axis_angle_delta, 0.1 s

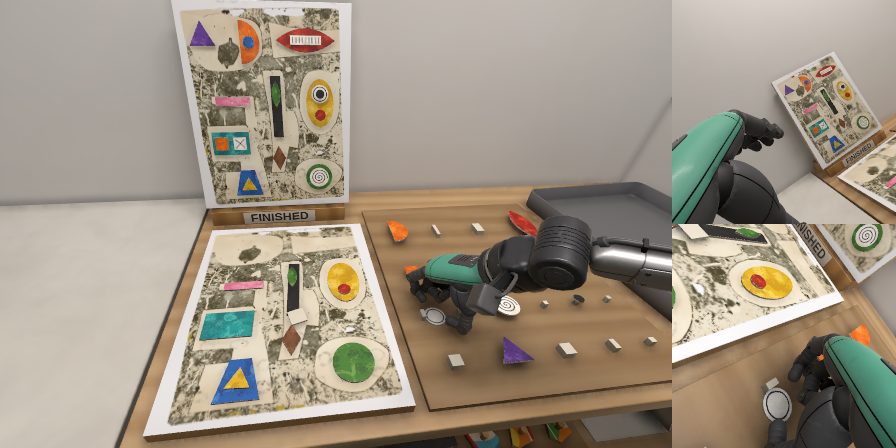R 464 -233 16, -1 0 -100, 88 47 0, 25, tips 16 19 107, 16 75 107, 6 43 74, -9 40 66, -21 39 59. L 355 362 304, 49 -45 -75, -72 26 -64, 96, tips 15 12 123, 21 -106 124, 4 -106 125, -13 -107 122, -28 -104 102. Base. Head -9 26. Camera 165 -14 423, 80 -14 -58, -15 -99 3

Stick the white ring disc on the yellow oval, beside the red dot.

right position: 0.0 0.0 -1.1; rotation: 0.29 0.08 0.95 0.4; gripper: 2.5; thumb: 0.0 0.0 0.0; index: 0.0 0.0 0.0; middle: 0.0 0.0 0.0; ring: 0.0 0.0 0.0; little: 0.0 0.0 0.0
left position: 0.0 0.0 0.0
base: 0.0 0.0 0.0
